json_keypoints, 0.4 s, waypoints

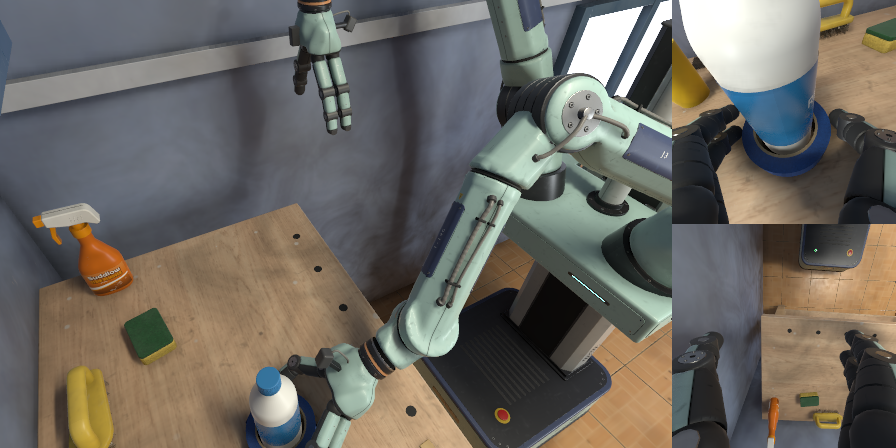R 550 -359 1201, 0 0 -100, 0 100 0, 152, tips 0 -92 177, 15 90 178, -15 90 178. L 841 77 909, 84 -10 -53, -17 -98 -10, 116, tips 0 71 176, 15 -68 178, -15 -69 178. Camera 879 337 1581, -34 -64 -68, -88 47 0
{"right": {"points": [550.2, -358.8, 1321.4, 550.2, -444.9, 1201.4, 550.1, -272.6, 1201.4], "thumb": [0.0, -91.8, 176.7], "index": [15.2, 90.1, 178.2], "middle": [-15.2, 90.1, 178.2]}, "left": {"points": [739.4, 88.2, 972.1, 828.9, 9.9, 902.1, 852.3, 143.6, 915.2], "thumb": [0.0, 70.6, 176.1], "index": [15.2, -67.6, 178.2], "middle": [-15.2, -69.0, 177.7]}}

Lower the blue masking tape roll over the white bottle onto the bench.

{"left": {"points": [707.3, 93.7, 994.1, 795.4, 7.3, 923.3, 821.6, 157.2, 938.0], "thumb": [0.0, 78.8, 177.2], "index": [15.2, -78.7, 178.2], "middle": [-15.2, -78.7, 178.3]}}
